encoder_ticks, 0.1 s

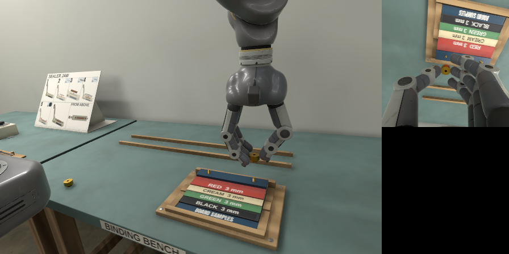R joints 77 27 27 103 -31 63 -153, 368 -437 99, 1 0 -100, -4 100 0, 19, tips 0 -21 176, 30 17 178, 0 21 179, -30 17 178. Torso joints 618. Base. Camera -72 -487 302, 87 38 -31, 38 -92 -8
2922,2350,2357,3218,1695,2762,308,19,0,-21,176,30,17,178,0,21,179,-30,17,178,618,0,0,2048

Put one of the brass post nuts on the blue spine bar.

2935,2350,2353,3228,1695,2755,293,4,0,-20,176,30,17,178,0,17,178,-30,17,178,618,0,0,2048
